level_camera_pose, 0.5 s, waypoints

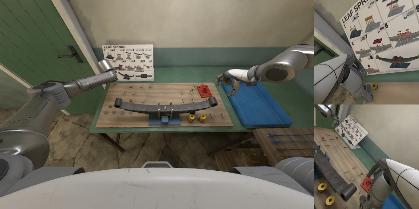R 349 414 386, 0 100 1, -35 -1 93, 38, tips 13 13 128, 16 89 129, 7 47 80, -11 43 72. L -377 612 694, -2 100 4, 50 5 -86, 17, tips 16 -27 122, 17 -74 124, 7 -47 80, -11 -43 72. Base. Head 0 55. Camera 690, 0 82 57, 100 0 0
R587603347500600501465499593038t500500500i500500500m500500500r500500500 L406653423498600504550505414017t500500500i500500500m500500500r500500500 B500500500 E500500

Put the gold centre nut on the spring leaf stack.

R587603347500600501465499593039 L405668423498600503551504414017m500499500r500501499
